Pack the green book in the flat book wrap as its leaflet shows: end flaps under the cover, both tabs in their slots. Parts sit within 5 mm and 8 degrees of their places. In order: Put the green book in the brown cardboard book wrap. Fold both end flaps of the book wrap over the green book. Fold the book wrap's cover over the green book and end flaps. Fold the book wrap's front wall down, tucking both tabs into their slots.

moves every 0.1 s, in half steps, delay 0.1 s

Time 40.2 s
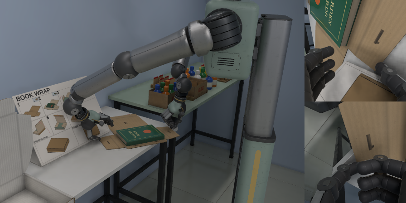C520 R532675642480598509406483472000t500500644i523511608m500512608r477511608e555565703 L449667602547569555455572447068t500544644i523457647m500458647r477457647e482572537

R487486497 L513484501
R487480497t500501501 L513478501
R493476496t500504499 L515472501t500498500
R492474494 L517472502t500496500
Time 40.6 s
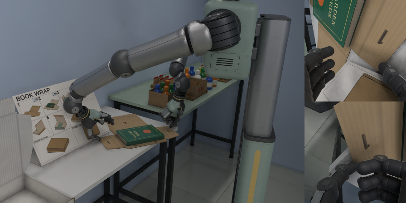C520 R530673642480598509406484472000t500495648i523511608m500512608r477511608e554564703 L449664602547569555455572448074t500549645i523457647m500458647r477457647e479569534

R489476490 L519476502t500494500
R485478489t500507497 L522480505t500492500
R483480490t500509496 L524484506t500490500
R481484490t500512495 L527486508t500489500
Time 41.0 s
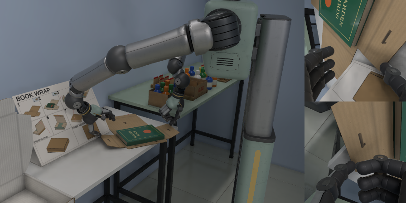C520 R529668641481598509405484472002t500491650i523511608m500512608r477511608e551562703 L451659603547569555455572448077t500552645i523457647m500458647r477457647e476565528

R481486490t500513494 L527488508t500487501
R481488490t500515493 L527492508t500485501
R481492490t500517492 L527496508t500483500
R483494490t500520491 L527498508t500482500
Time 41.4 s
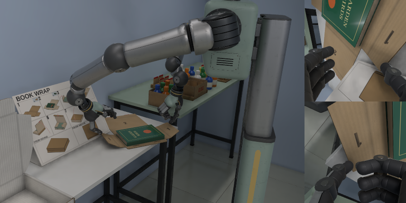C520 R527666640481598509405485471006t500487651i523511608m500512608r477511608e549562702 L452657604546570554453571447077t500552644i523457647m500458647r477457647e475563525

R483494490499502504500t500522489 L527500508t500482500
R486492491t500524488 L520500505t500484500
R490488494t500525487 L514498505t500487500
R502484501t500526486 L501494494t500493500
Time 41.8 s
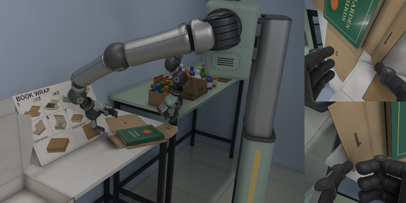C520 R527665640482598509405485471005t500489650i523511608m500512608r477511608e547562701 L453655604546570554454571447064t500539644i523457647m500458647r477457647e474562524

R516484508t500522486 L489492480t500499501
R530502513t500509495 L484504461t500506501
R536522512t500494504 L489522447t500510501
R526536506t500489507 L501536446t500511500
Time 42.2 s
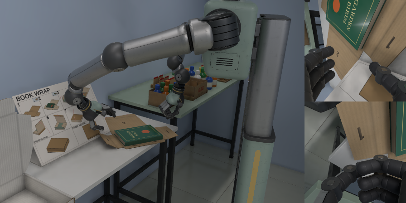C520 R530664642480598509405483472000t500513637i523511608m500512608r477511608e553560704 L451655600548568555456573448059t500534645i523457647m500457647r477457647e474562523

R515542503t500489507e513510501 L510542454
R502538500e499512496 L513538468
R498530499 L513532476
R499516496 L509514487
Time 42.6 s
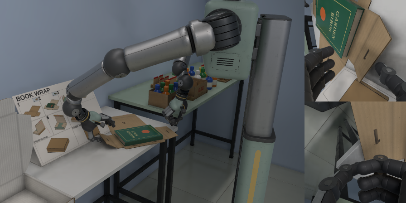C520 R533673643480598509405483472000t500502644i523511608m500512608r477511608e557563705 L452664591548568555456573448068t500543645i523457647m500457647r477457647e475567519

hold
R503498497 L504498499
hold
hold
